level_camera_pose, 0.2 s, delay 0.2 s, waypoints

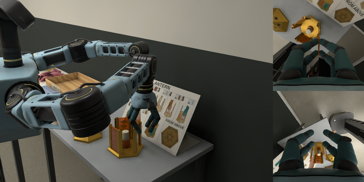R 27 434 800, 0 100 0, -97 0 -25, 22, tips 18 -19 131, 19 20 131, -19 19 131, -19 -19 131. L 10 441 1059, -1 100 0, 94 1 -33, 0, tips 19 8 130, 19 -6 131, -19 -6 131, -19 8 131. Base. Camera 704, 0 35 94, 100 -1 0
R507608450500600500403500475022t500500500i500500500m500500500r500500500 L502610515499600500594501467000t500500500i500500500m500500500r500500500 B500500500

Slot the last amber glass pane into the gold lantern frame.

Rm500501500r500499500 L502613515500600500594500467000t500489495i500519490m500518491r500482491
